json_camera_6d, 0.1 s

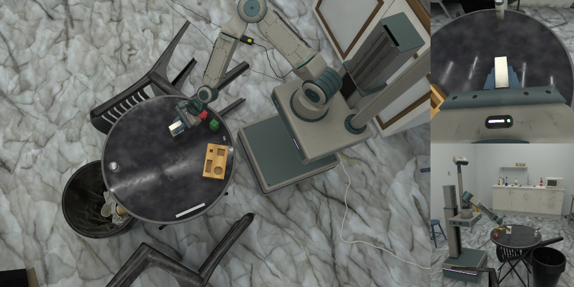R -173 -64 1353, -64 59 48, -55 -80 25, 22. Base. Camera 2058, 1 -32 -95
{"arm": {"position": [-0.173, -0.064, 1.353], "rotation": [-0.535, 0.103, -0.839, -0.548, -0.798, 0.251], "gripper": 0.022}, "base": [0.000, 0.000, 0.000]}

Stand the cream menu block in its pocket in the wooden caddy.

{"arm": {"position": [-0.146, -0.035, 1.339], "rotation": [-0.464, 0.180, -0.867, -0.685, -0.694, 0.223], "gripper": 0.000}, "base": [0.000, 0.000, 0.000]}
